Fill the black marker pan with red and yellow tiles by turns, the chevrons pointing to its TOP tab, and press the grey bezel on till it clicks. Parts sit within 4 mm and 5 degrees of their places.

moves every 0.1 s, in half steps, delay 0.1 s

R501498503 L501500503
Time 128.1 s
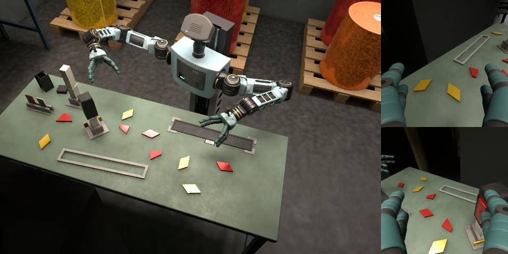C553 R406744508539534414408513463112t519434631i519566631m481566631r481434631e409764616 L535763438419534452451506587112t519566631i519434631m481434631r481566631e636765512

hold
L498502499503500499500
L491504495504502499500
L480510490509504497500e496504459
R502500501 L471516485514504496500e489502442
L460522481519506493500e481504421
L450528478522504490500e472502408
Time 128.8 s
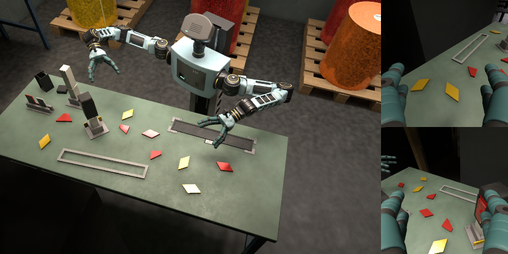C553 R406744508539534414408513463112t519434631i519566631m481566631r481434631e409763617 L533765437419537455453503588112t519566631i519434631m481434631r481566631e635765507

L437532474525504487500e462504392
L425538473528502485500
L412542473529500482500
L401546476530496478500
L389550478529492475500
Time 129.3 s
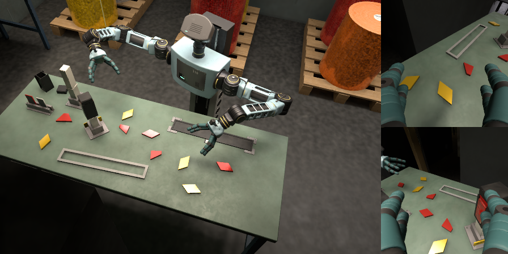C553 R406744508539534414408513463112t519434631i519566631m481566631r481434631e409764617 L519772431422552465455491589112t519566631i519434631m481434631r481566631e627765485

L378552483525488472500e373498375
L367554490522484471500e356496384
L360550501518480470500
L354548513511474470500
L351542527505470470500
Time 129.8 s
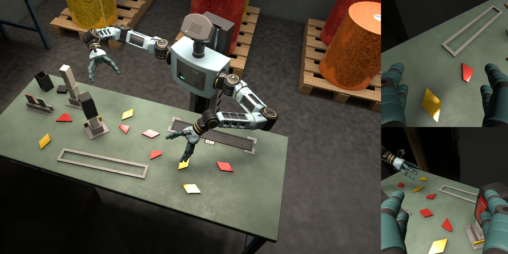C553 R406744508539534414408513463112t519434631i519566631m481566631r481434631e409763617 L495784428436571472446484583112t519566631i519434631m481434631r481566631e602764460

R501498503 L349536541498466474500
L353528555492464479500e301490480
L357520569486462485500e306492503
L366512582480462490500e313498524
L377504594476462497500e321494543
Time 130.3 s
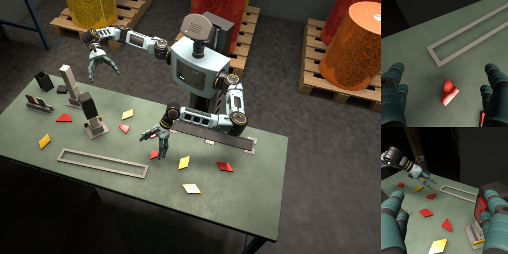C553 R406744508539534414408513463112t519434631i519566631m481566631r481434631e409764617 L465792435458582461427495568112t519566631i519434631m481434631r481566631e563762452

L389496602472464502500e336498558
L402490606472468508500e351496569
L417486606471470512500e374496574
L430484604472474515500e393500576
L445482598476478518500
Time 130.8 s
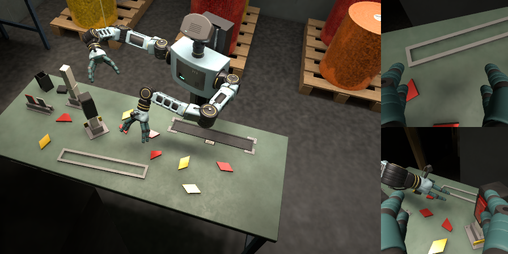C553 R406744508539534414408513463112t519434631i519566631m481566631r481434631e409763617 L443791454471573438412505548112t519566631i519434631m481434631r481566631e531761463

L456482587478482518500
L469484574483486516500
L477486560486490512500
L486490544491494510500
L494494525
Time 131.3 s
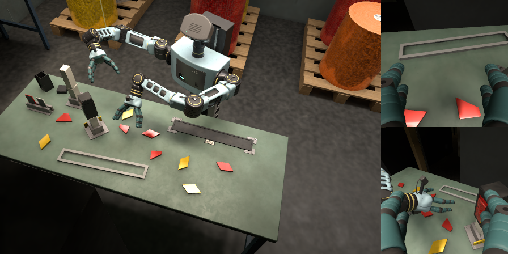C553 R406744508539534414408513463112t519434631i519566631m481566631r481434631e409763617 L433788471473560425406502535112t519566631i519434631m481434631r481566631e516760476

L499498510497498503500
L501498503
hold
hold
hold
